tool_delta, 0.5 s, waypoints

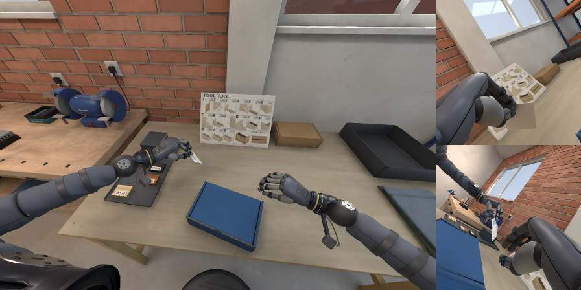R 164 471 267, -69 61 38, -54 -79 29, 12, tips 15 33 124, 21 60 125, 4 60 125, -13 60 121, -27 63 109. L -117 427 406, 59 71 38, -51 70 -50, 0, tips 15 -40 124, 20 -50 126, 4 -52 125, -13 -53 121, -27 -49 110. Base. Head 11 43. Camera 616, 0 68 73, 100 0 0

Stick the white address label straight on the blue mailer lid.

R500500500500500500501t500500500i500500500m500500500r500501500l500500500 L536504504500534514501t502492497i500506498m500502499r500500500l500499500 B500500500
